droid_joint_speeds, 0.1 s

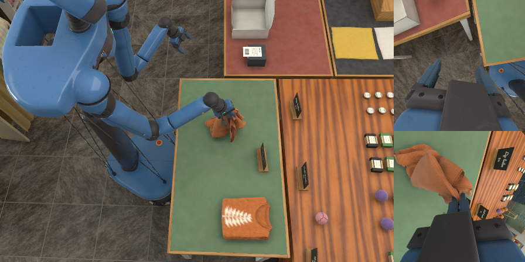R joints -21 16 98 -2 -85 -91, 592 -25 240, 46 14 -88, 81 34 48, 7. L joints 50 -13 131 13 -96 -73, 332 439 234, 40 14 -91, -39 -87 -30, 85. Torso joints 819. Base. Camera 508 -812 1699, -6 43 -90, 100 3 -5

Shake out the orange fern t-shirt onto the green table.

[0.00, 0.00, 0.00, 0.00, 0.00, 0.00, 0.91, 0.00, 0.00, 0.00, 0.00, 0.00, 0.00, 0.10, 0.000, 0.000, 0.000, 0.00]
